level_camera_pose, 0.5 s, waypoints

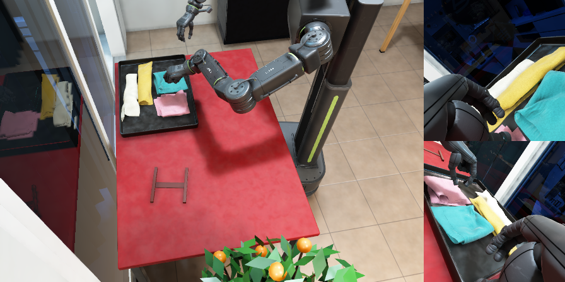R -115 1045 1378, -2 96 -27, -70 -21 -69, 30, tips 12 18 104, 20 61 105, 5 61 105, -9 34 56, -18 33 50. L -166 1070 1112, -27 96 8, 96 27 -1, 16, tips 13 -25 104, 20 -54 105, 5 -54 105, -9 -34 55, -19 -34 49. Base. Camera 1161, 1 81 59, 100 -1 0
R471761595498596473430479431030t500500500i500500500m500500500r500500500l500500500 L459768528473596508596527499016t500500500i500500500m500500500r500500500l500500500 B500500500

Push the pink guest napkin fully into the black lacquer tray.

R471761595497596473430479432029 L460767523475597508597525499017t500501500m500499500
